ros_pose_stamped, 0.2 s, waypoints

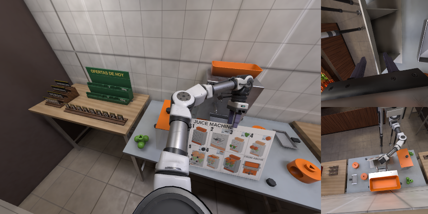R 718 -264 270, -50 -2 -87, 87 3 -50, 49. Base. Camera 252 21 717, 74 19 -65, 24 -97 0
pose: {position: {x: 0.7182, y: -0.2640, z: 0.2701}, orientation: {x: -0.672, y: -0.694, z: 0.186, w: 0.177}}
gripper: {position: 0.0494}
base: {forward: 0.0000, left: 0.0000, turn_left: 0.000}

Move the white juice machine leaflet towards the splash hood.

pose: {position: {x: 0.7068, y: -0.2637, z: 0.2511}, orientation: {x: -0.672, y: -0.695, z: 0.186, w: 0.177}}
